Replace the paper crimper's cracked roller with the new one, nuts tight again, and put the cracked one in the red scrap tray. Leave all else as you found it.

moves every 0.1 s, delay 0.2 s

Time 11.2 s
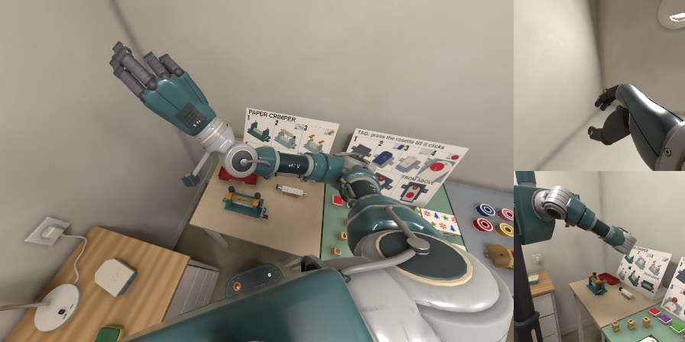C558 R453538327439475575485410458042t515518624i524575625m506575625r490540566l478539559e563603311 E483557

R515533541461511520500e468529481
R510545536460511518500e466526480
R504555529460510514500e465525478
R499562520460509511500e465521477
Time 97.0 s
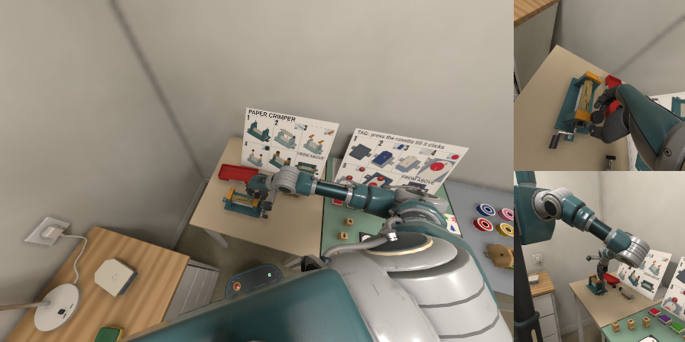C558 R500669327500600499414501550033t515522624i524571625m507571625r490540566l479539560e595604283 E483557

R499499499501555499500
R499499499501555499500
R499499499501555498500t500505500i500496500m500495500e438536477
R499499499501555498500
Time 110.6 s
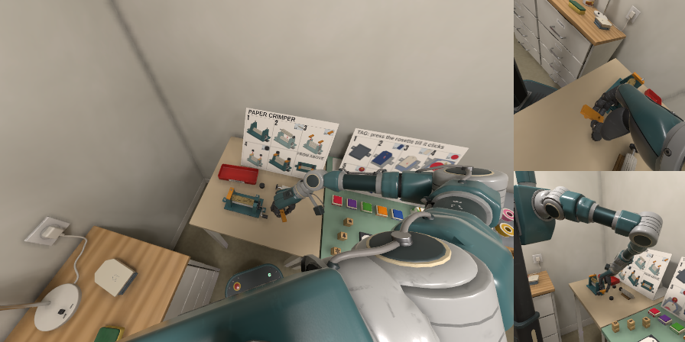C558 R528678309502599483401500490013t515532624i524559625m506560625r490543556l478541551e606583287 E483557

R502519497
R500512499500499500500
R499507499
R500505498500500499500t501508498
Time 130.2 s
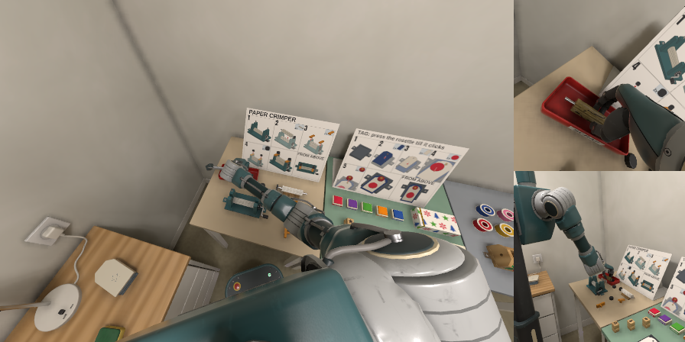C558 R477688366500600502518498598022t515528624i523564625m506564625r490542556l478542551e535629285 E483557

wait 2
R499500499t500510498i499495499m500494498
Rt501500500i500499500m500499500
Rt500499500i500501500m500501500
Rt500499500i500502500m500502500
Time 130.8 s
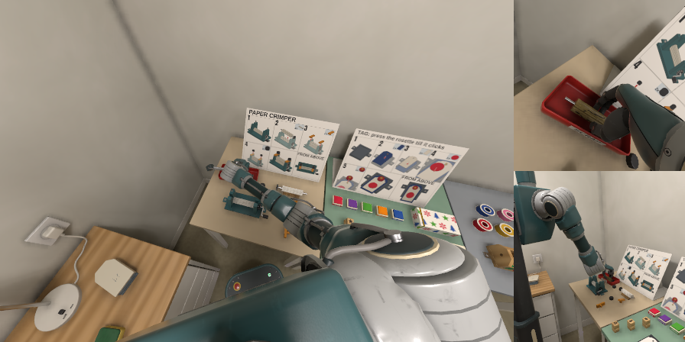C558 R477689366500600502518498598022t515527624i523564625m506564625r490542556l478542551e535629285 E483557

Rt500499500i500503500m500503500
Rt500498500i500503500m500503500
Rt500497500i500503500m500503500
Rt500498500i500503500m500504500r500500501l500500501
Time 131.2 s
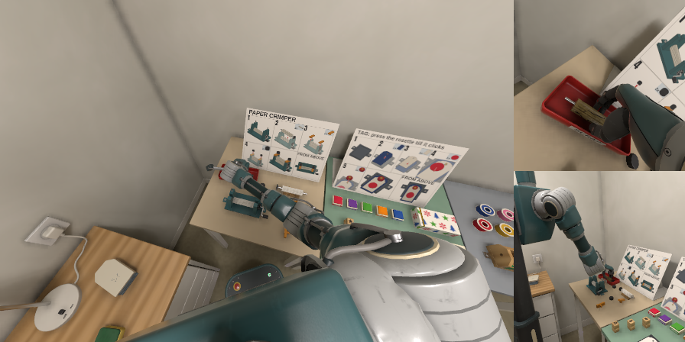C558 R477689366500600502518498598027t515525624i523567625m506567626r490542556l478542551e535629285 E483557

Rm500505500
hold
R500496499t500496500i500501500m500507501r500499502l500499501
R500490499t500495500m500507501r500500504l501498504
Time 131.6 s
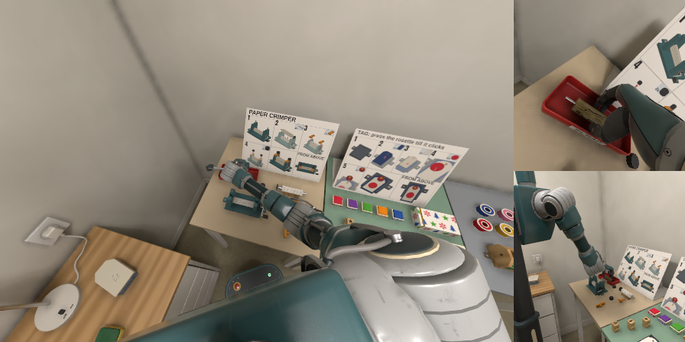C558 R477689366500600502518498598029t515525624i523571625m506568625r490542557l478542552e535629285 E483557

R500484499m500507501r500499504l500499503
R500481499m500502500r500500502l501498504
R508477496t500495501i500506500m500504500r500500502l501498503
R522473491500501500500i500507500r500500502l501499503
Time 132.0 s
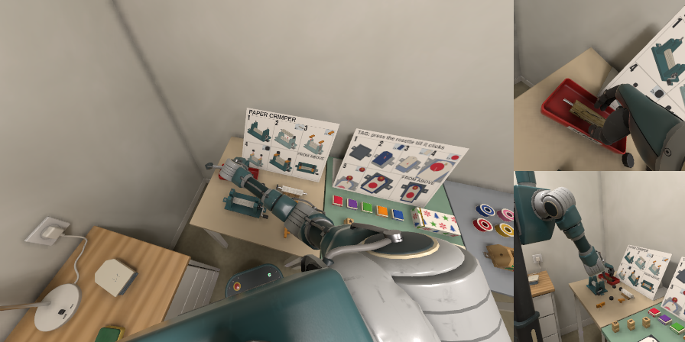C558 R477686366500600502518498598037t515521624i523571625m506575625r490542561l478540555e536629285 E483557

R541475484500502500500t500496500e542503490
R556480479500502500500r500500502l500500502
R565487476500502500500r500500502
R568492475499503500500
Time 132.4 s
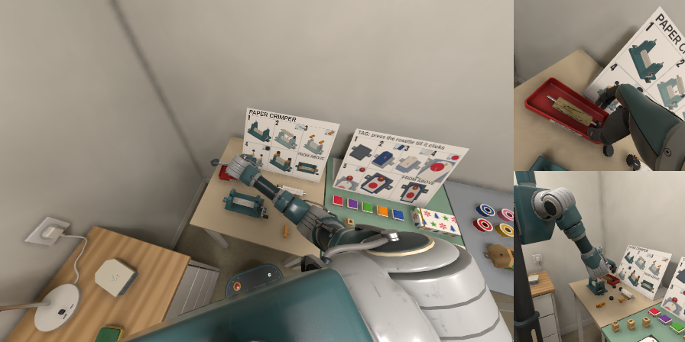C558 R486676363500600502519498598047t515516625i523578625m506578626r490541563l479539558e545630283 E483557

R568496474499503500500r500499501
R568499474500503499500r500499501e560485470
R567503475500503499500
R564507477500503500500
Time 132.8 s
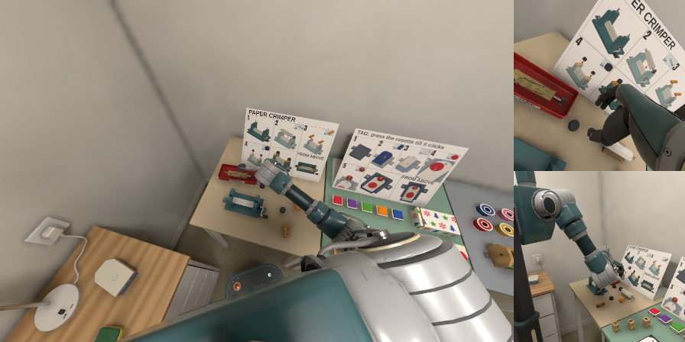C558 R515672353500600502523498597048t515515624i523578625m506579626r490541565l479539560e568628272 E483557

R552511480
R536513486500502500500
R519512492
hold
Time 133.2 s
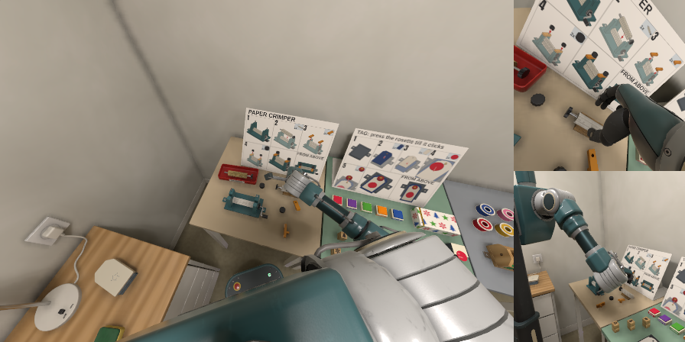C557 R539676344500600502526498596048t515515624i523578625m506579626r490540566l479539560e589620260 E483557

R501502499
hold
hold
hold
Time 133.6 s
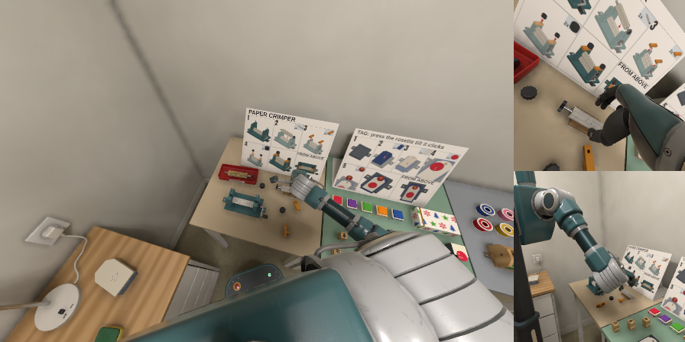C558 R542678343500600502528498596048t515515624i523578625m506579626r490540566l479539560e592619257 E483557

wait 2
R500510498500499499500t500503500i500499500m500498500
R500522498t500509499i500496500m500495499r500500499l500501498
R500527498500499500500t500504500i500495500m500495500r500500501l500501500
R500522499t500503500i500495500m500495500r500500501e496503500
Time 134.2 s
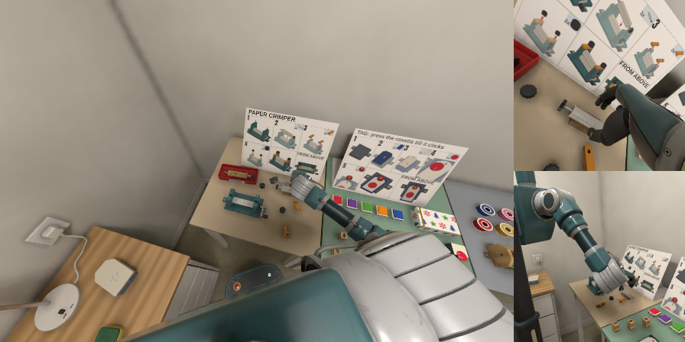C558 R542681343501600502527498596046t515517624i523578625m506577625r490540566l479539560e591619257 E483557

R500513499t500502501i500495500m500495500l500500501
R500505499t500503500i500495500m500495500
Rt500504500i500495500m500495500
Rt500504500i500495500m500495500
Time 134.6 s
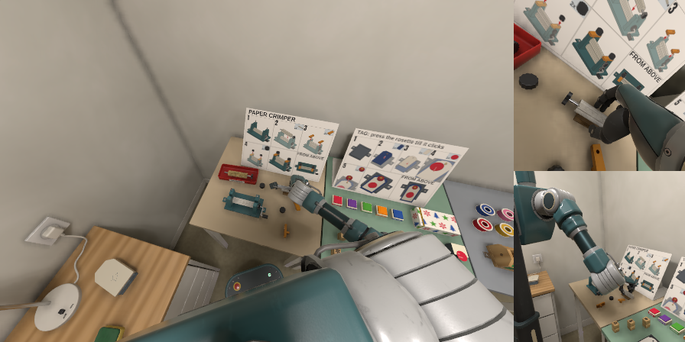C558 R543689343500600502527498596033t515522624i523571625m506570625r490540566l478539560e589621256 E483557

Rt500504500i500495500m500498500
Rt500504500i500494500m500501500
Rt500501500i500498500m500499500
Rt501510497i499495498m500494498r500500498l501500499
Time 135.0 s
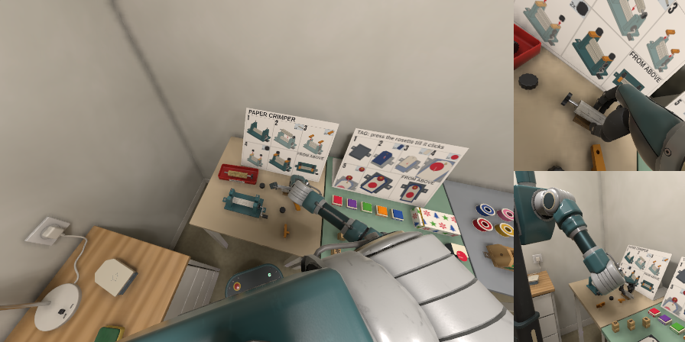C558 R543689343500600502527498596025t515526624i524566626m506566625r490540566l478539560e589621256 E483557

Rt501518495i499491497m500490497r500500497l501500497
Rt502522493i499488496m500489496r500500497
Rr500500497l501500497
Rt502522493i498487496m499489496r500500497
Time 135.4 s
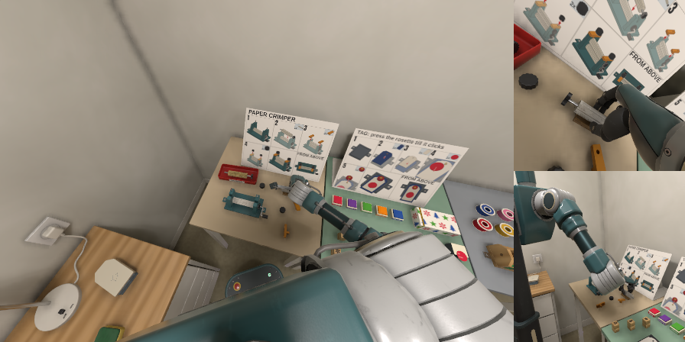C558 R543689343500600502527498596022t515528624i524565626m507565625r490540564l479539558e589621256 E483557

Rr500500497l500500498
Rr500500497l500500498
hold
Rr500501497l500501498
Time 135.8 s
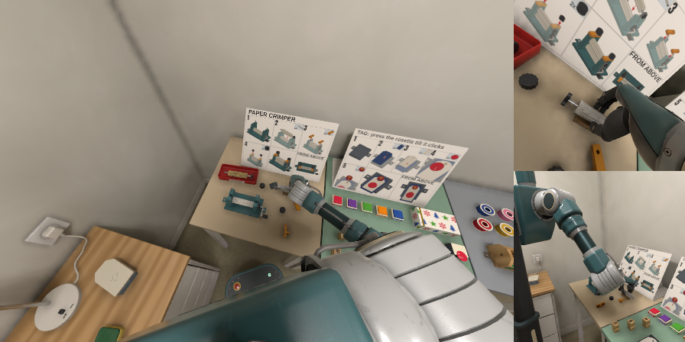C558 R543689343500600502527498596021t515528624i524564625m506564625r490540561l479540555e589621256 E483557

hold
R499496499
R499491499r499501499l500501499
R497479499500496500500
R492465497500488500500
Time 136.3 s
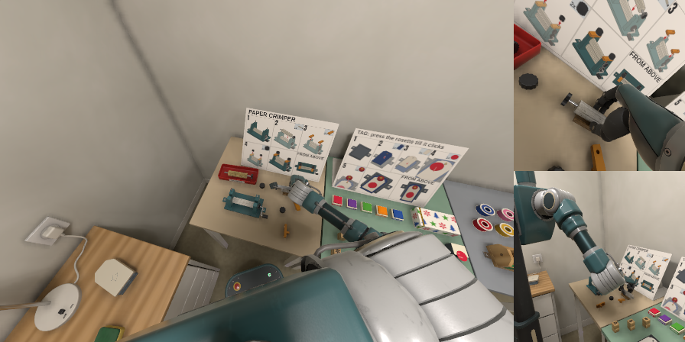C558 R542688343500600502527498596021t515528624i524564625m506564625r491541557l479541552e589621256 E483557

R485458495500476499500r500501499l500501499
R477460492499465499500
R472468491499457499500
R470474490499454500500
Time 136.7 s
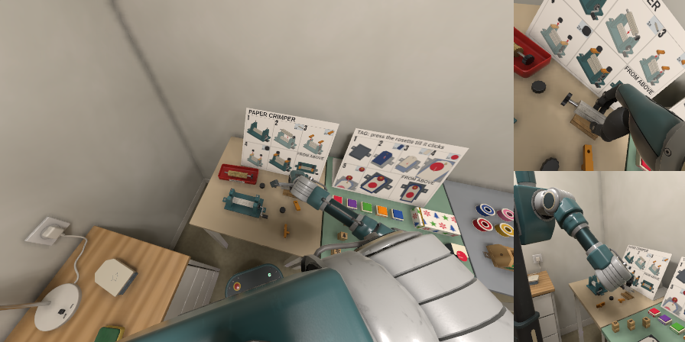C558 R541679343500600502516498599021t515528624i524564625m506564625r490542557l478541552e596614259 E483557

R470480490499453500500
R470483490499453500500
R471486491499454501500
R471489491499454501500
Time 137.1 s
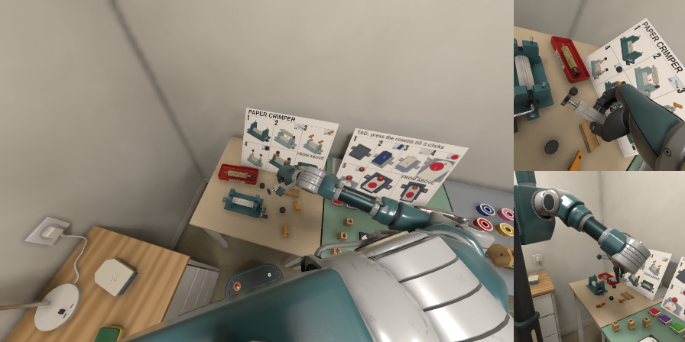C558 R528666339501600501451499587021t515528624i524564625m506564625r490542556l478542551e605599270 E483557

R470491491499454501500
R470492491499453501500
R469493491499453501500
R469495490499453501500
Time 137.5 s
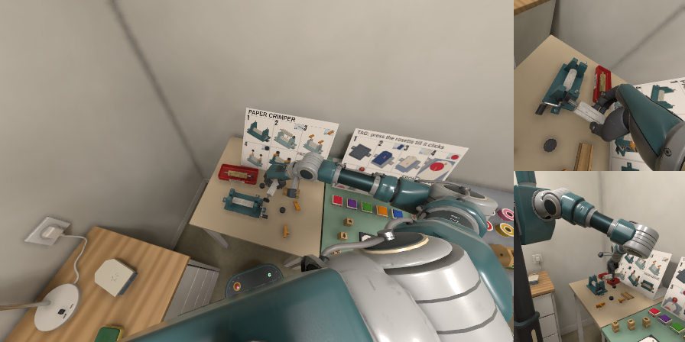C558 R517661335501600501409501541021t515528624i524564625m506564625r490542556l478542551e604591283 E483557

R468497490499453501500
R469498490499453500500
R469500490499454500500
R470502490499454500500
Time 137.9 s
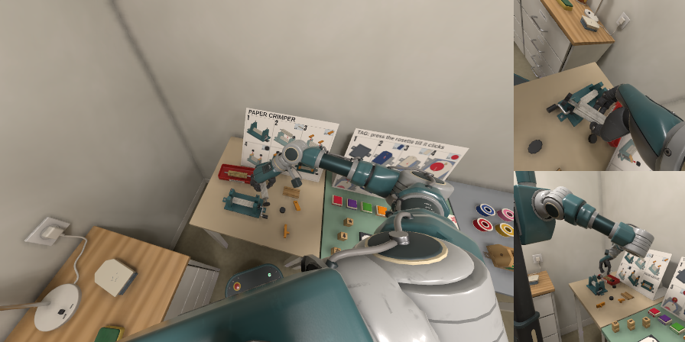C558 R505660331500600500403500477021t515528624i524564625m506564625r490542556l478542551e593596294 E483557

R471505490499454501500
R471509491499455501500
R475514492500462500500
R482517494500472500500
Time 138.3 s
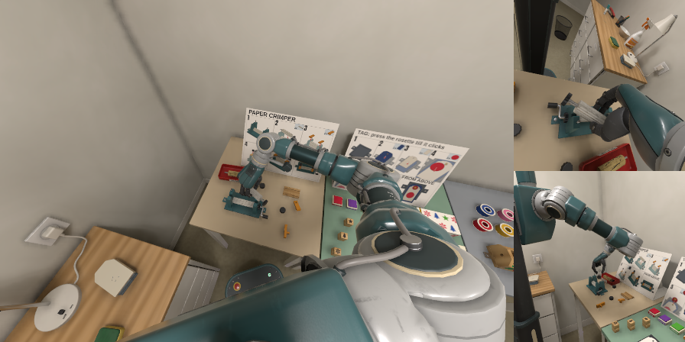C558 R493660328499600499436499423021t515528624i524564625m506564625r490542556l478542551e574602306 E483557

R491514495500484500500
R496507497
hold
hold
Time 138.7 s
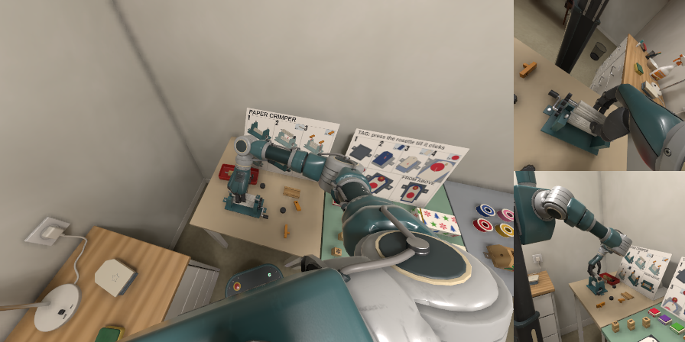C558 R486667325499600498472497404021t515528624i524564625m506564625r490542556l478542551e558604311 E483557

hold
R499500499
hold
hold
hold
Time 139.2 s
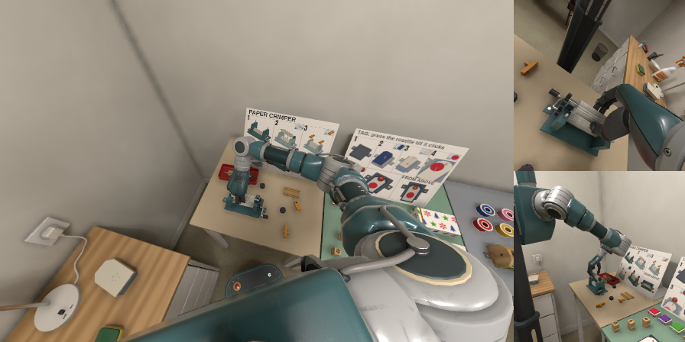C558 R486667325499600498473498404021t515528624i524564625m506564625r490542556l478542551e557605311 E483557

R499505499501499500500
R498511499501498500500
R498514499
R499514499
R499514499
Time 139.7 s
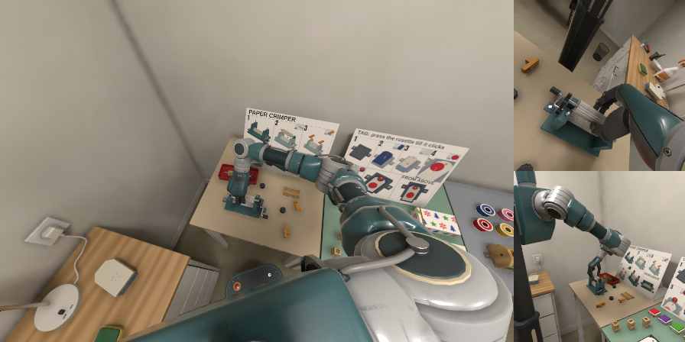C558 R485670325499600498475498403021t515528624i524564625m506564625r490542556l478542551e556605311 E483557

R499514498
R499512498
R500509499
R500506499
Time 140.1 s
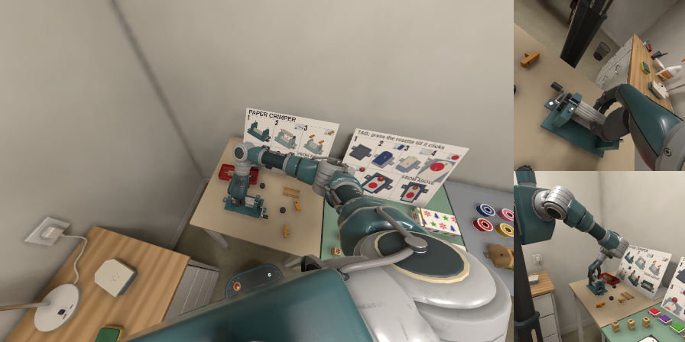C558 R485676326499600498475498403021t515528624i524564625m506564625r490542556l478542551e554607310 E483557

hold
hold
R499501499t502517495i499491497m500493497r500501500
Rt501506499i500497499m500497499r500501500
Rt500499500i500501500m500501500r500499500
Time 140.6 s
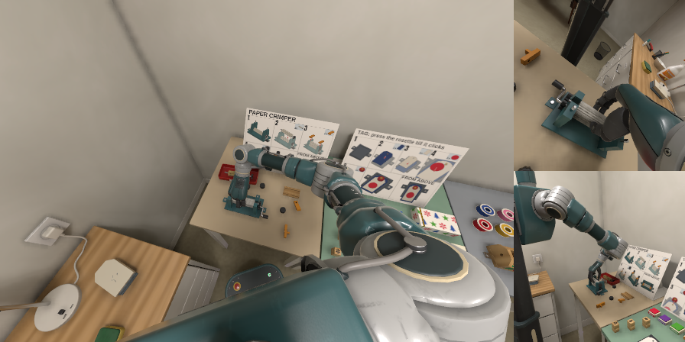C558 R485678326499600499475498403021t515528624i524564625m506564625r490542556l478542551e553608309 E483557

Rt500499500i500501500m500501500r500499500
Rt500499500i500502500m500502500
Rt500498500i500502500m500502500
Rt500495500i500506500m500506500r500500501l500499501
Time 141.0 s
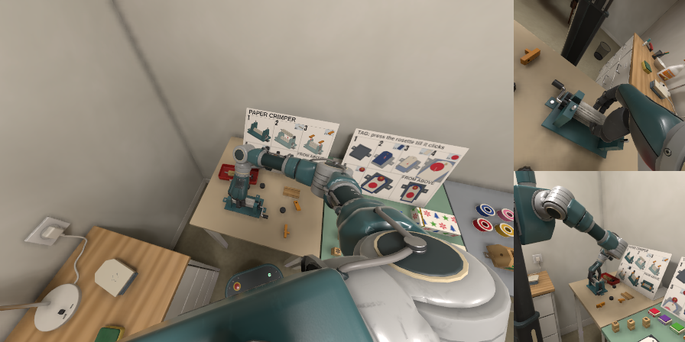C558 R485678326499600499475498403025t515526624i524566625m507566625r490542556l478542551e553608309 E483557

Rt500495500r500498503
Rt500497500r500499506l500499504
Rl501497504
R500498499t500498500i500502500m500502500r500500503l501498505
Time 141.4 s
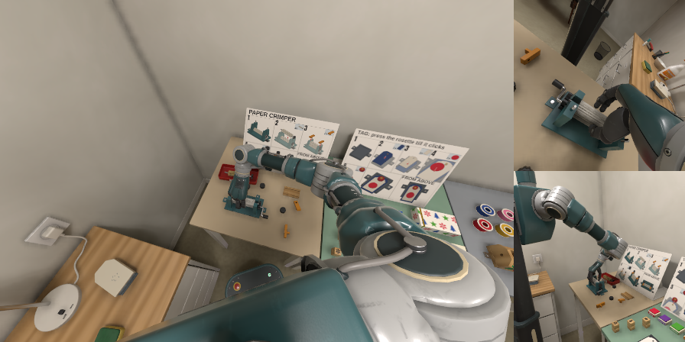C558 R485678326499600499475498403035t515522624i524571625m507571625r490541557l478541552e553608309 E483557

R500493499t500497500i500503500m500503500r500500502l501499504
R500487499t500498500r500500502
R499482499r500500502l500500502
R501479498500501500500r500500502
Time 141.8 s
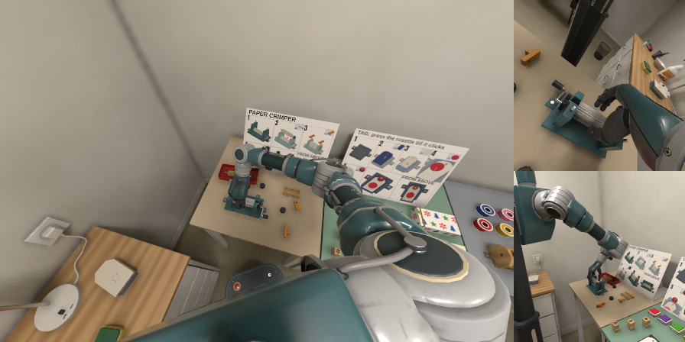C558 R485677326499600499475498403041t515519624i524575625m507574625r490541563l479539558e553608309 E483557

R510475499499506499500r500500502
R522473500497512499500e532489499
R537478500496520499500e547488492
R548487500495526499500
